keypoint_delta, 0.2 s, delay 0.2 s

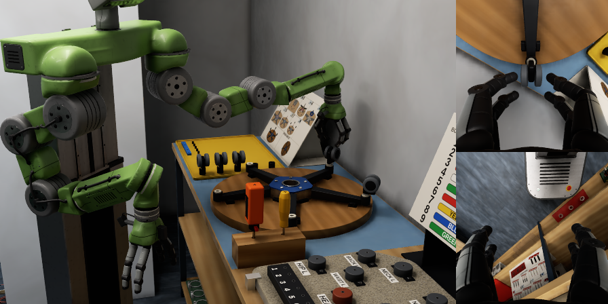R -201 730 1247, 0 100 0, 49 0 87, 126, tips 18 -74 147, 18 74 147, -18 74 147, -18 -74 147. L 375 621 1983, 6 99 10, -74 -2 67, 46, tips 18 31 146, 18 -31 146, -18 -31 146, -18 31 147. Base. Camera 782, 0 32 95, 100 1 0

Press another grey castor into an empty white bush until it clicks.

R500496500 L501496501496500502502500496t500501500i500500500r500501500 B500500500
